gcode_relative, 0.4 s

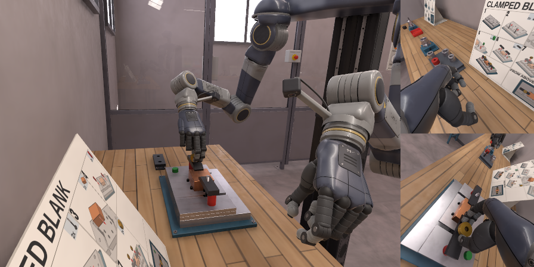R 393 -208 930, 0 1 -100, 39 92 1, 25, tips 15 27 124, 24 66 125, 6 67 125, -10 40 62, -21 40 56. L 560 222 987, 30 -30 -91, -70 -71 0, 22, tips 17 -21 106, 17 -72 108, 6 -44 74, -10 -41 66, -21 -39 59. Base. Camera 871 383 1212, -62 -74 -27, -77 63 3

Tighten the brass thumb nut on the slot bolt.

T1 G91 G1 X1.5 Y-0.2 Z0.8 A0.0 B0.0 C-22.3 S10.1
T1 M100 (thumb) 0.3 2.4 -0.9
T1 M100 (index) -0.3 -1.6 -1.1
T1 M100 (middle) 0.6 -1.5 -0.9
T1 M100 (ring) 0.1 0.5 -3.1
T1 M100 (little) -0.4 0.3 -2.6
T2 G91 G1 X-0.1 Y0.6 Z-0.1 A0.0 B0.0 C0.0 S22.0
